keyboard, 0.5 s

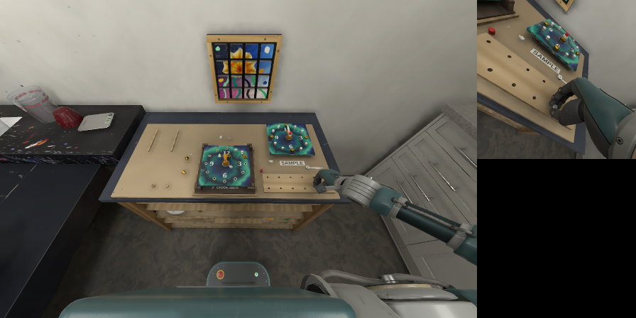R 336 616 300, 0 100 1, 0 -1 100, 2, tips 15 38 124, 24 55 125, 6 57 125, -10 43 56, -22 41 51. Base. Head 0 54. Camera 1455, 0 81 59, 100 0 0

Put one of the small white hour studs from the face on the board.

> f1 w1 x2
